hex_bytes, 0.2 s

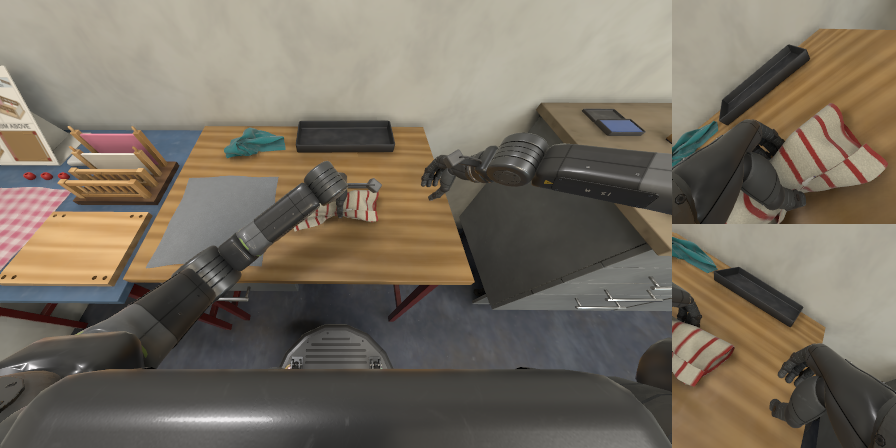R 252 460 407, -21 98 -2, -9 0 100, 33, tips 15 23 124, 21 71 126, 4 71 126, -13 71 121, -28 72 109. L 14 537 426, 7 100 1, -7 2 -100, 50, tips 16 -1 125, 20 -68 125, 4 -64 126, -13 -61 122, -28 -87 109. Base. Head 0 54. Camera 1357, 0 84 54, 100 0 0

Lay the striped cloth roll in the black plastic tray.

800800800800800800A888008008008008008008008008008008008008008008008047F47A2800800800A3F800800800800800800800800800800800800800800800800800800800800
